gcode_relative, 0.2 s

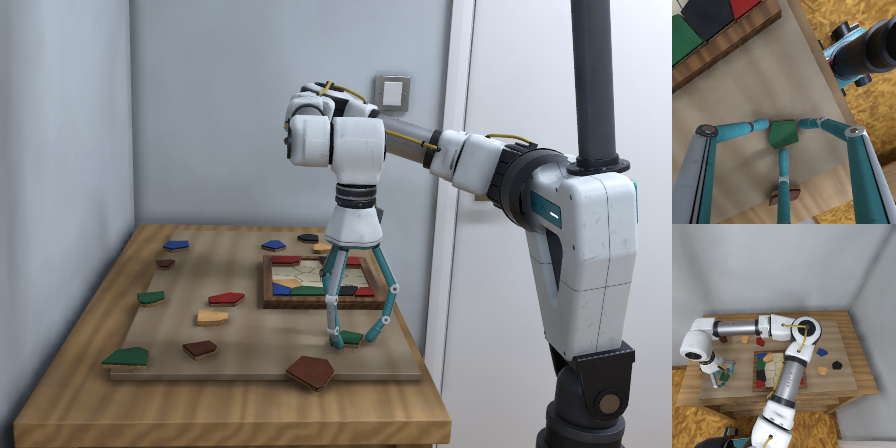R 396 -13 29, 0 0 -100, -47 88 0, 52, tips 0 -33 200, 28 16 200, -28 16 199. Base. Camera 550 1040 476, -12 -96 -25, -99 11 4

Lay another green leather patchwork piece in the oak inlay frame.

G91 G1 X0.0 Y0.0 Z0.0 A0.0 B0.0 C0.0 S48.2
M100 (thumb) 0.0 2.7 -0.5
M100 (index) -3.3 -1.2 -0.1
M100 (middle) 3.3 -1.1 -0.1
